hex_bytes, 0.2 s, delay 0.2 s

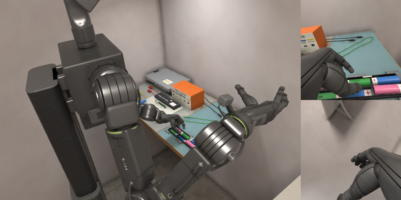R 233 303 487, 26 -13 96, 96 9 -25, 81, tips 13 -10 103, 18 89 104, 3 90 105, -11 90 102, -24 88 86. L 65 741 891, 46 84 -29, -63 8 -77, 15, tips 13 -20 105, 13 -59 106, 6 -37 62, -8 -34 54, -18 -33 49. Base. Camera 805, -7 52 85, 99 12 0

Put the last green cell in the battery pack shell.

8008008008008008000008008008008008008008008008008008008008008008006FD72B74A8D280D693CBB8008008008008008008008008008017FE80E7FE80D80A800800800
